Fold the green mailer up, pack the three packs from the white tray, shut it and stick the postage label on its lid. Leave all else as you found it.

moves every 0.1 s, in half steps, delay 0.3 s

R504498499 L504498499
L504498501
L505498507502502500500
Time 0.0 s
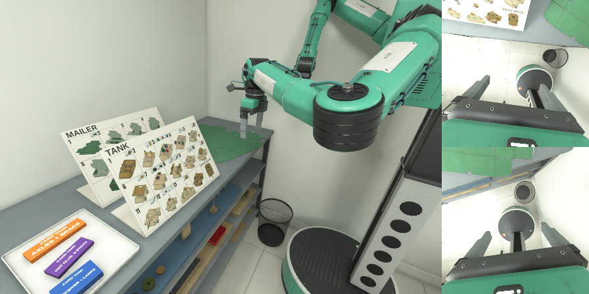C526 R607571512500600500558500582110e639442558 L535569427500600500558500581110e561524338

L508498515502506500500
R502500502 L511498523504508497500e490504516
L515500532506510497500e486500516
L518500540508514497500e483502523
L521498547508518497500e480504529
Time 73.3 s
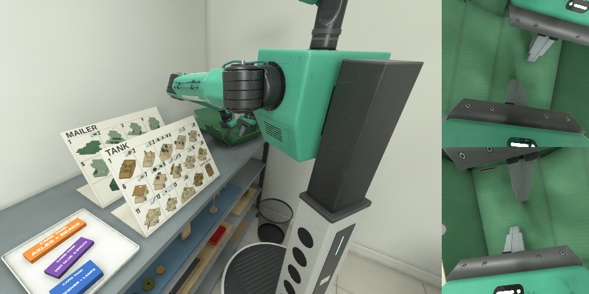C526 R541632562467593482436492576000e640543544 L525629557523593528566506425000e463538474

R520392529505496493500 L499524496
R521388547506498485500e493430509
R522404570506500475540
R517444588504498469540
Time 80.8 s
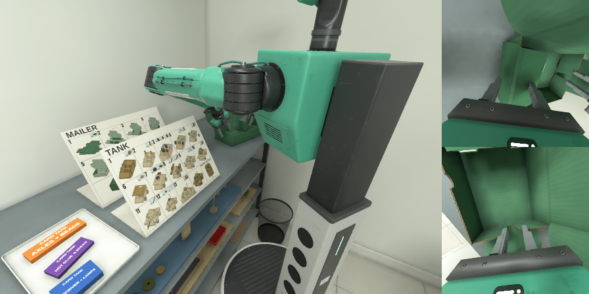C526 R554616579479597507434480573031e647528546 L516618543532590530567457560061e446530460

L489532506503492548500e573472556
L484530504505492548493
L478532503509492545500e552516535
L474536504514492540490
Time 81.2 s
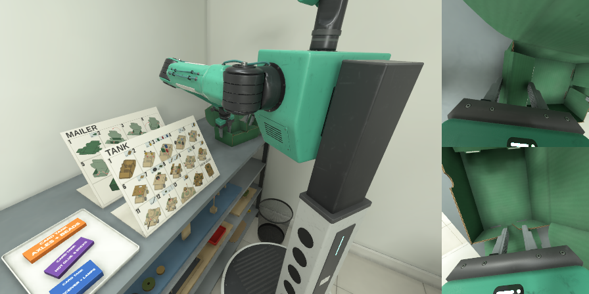C526 R554616579479597507434480573030e647528546 L516622546502596527576481563056e458524471

L469538498515494532490e518544510
L467536497511498523490e495554497
L467534493504498514490e491540493
L466532489499496508490e493522495
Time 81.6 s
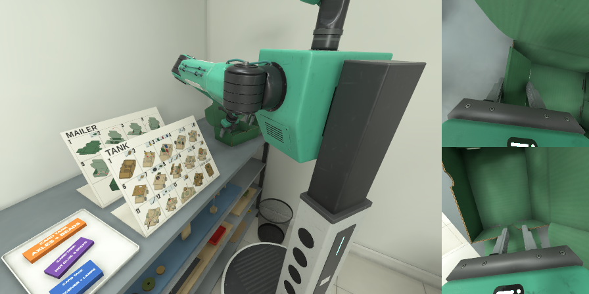C526 R554616580479597507434480573030e646528546 L514623547473589537575496566049e469522479

L466530489495496507490
L468526489495496505490
R503530493 L474526490495496505490
L476524491493496505490
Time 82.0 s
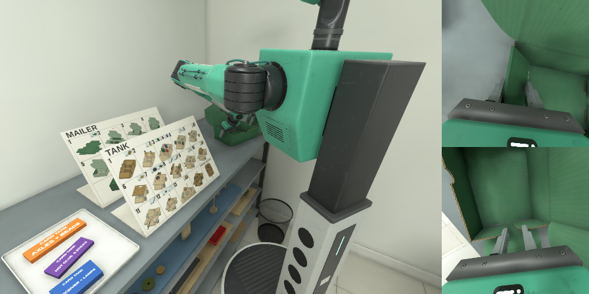C526 R555616580479597507434480573030e646528546 L513624547467584543576497565045e468527478

hold
hold
hold
L478524491495496505490
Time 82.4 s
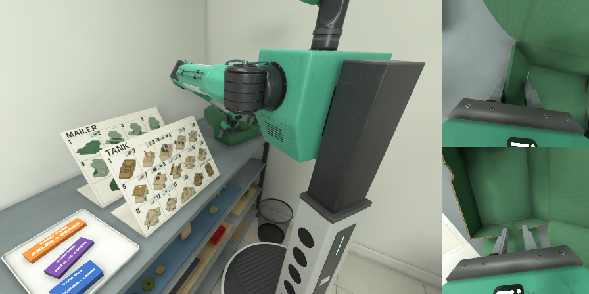C526 R554616580479597507434480573030e646528546 L512624546467584542576497565042e467527478

hold
L481522493495496505490
L481522493494496503490
L481522495494496503490
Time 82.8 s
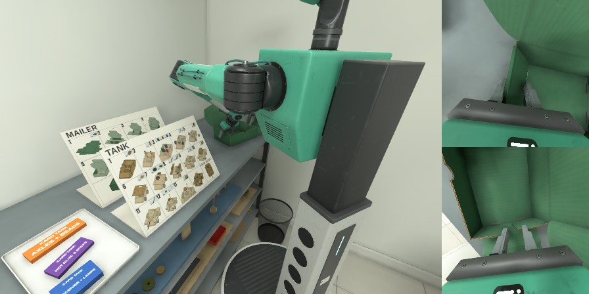C526 R554616580479597507434480573030e646528546 L511624546467584542576497565039e467527477

L481522495495498505490
L483520494495498505490
hold
hold
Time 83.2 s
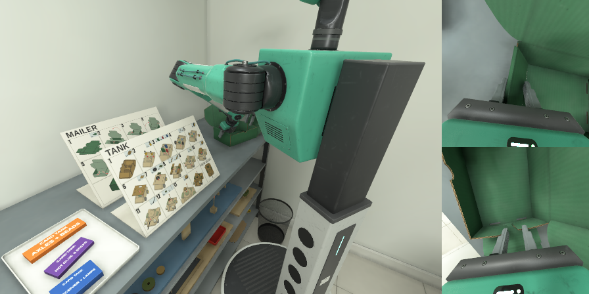C526 R555616580479598507434480573030e646528546 L511625546467585542576497565036e467527477

L485520496497496505490
hold
L485518496496496503490
L486518498496496503490
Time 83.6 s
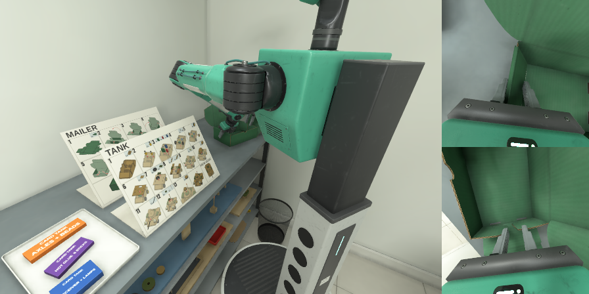C526 R555616580479598507434481573029e646528546 L511625545467585542576498565033e467527477

L488518498497496505490
L488518498497496505490
L490516499497496505490
L490516499498496502490
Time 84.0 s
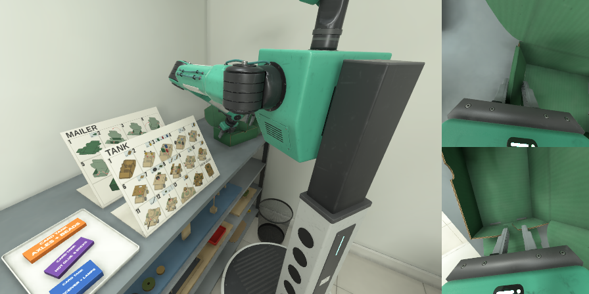C526 R555616580479598507434481573029e646528546 L510625545467585541576498565029e466527477

L490516499498496502490
L490516501497496505490
L492516501497498505490
L492514501498498502490
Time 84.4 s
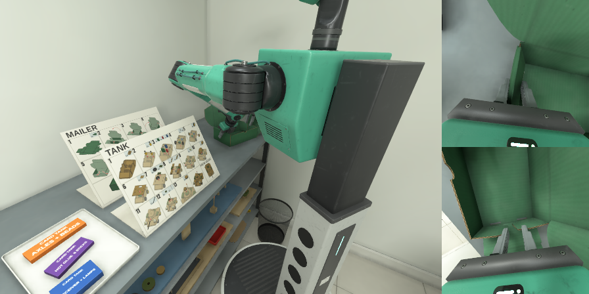C526 R555616580480598507434481573029e646528546 L510625545467585541576497565025e466527477

L494514503498496502500
L494514503499496504490
L494512503499496504490
L495512505498496502490
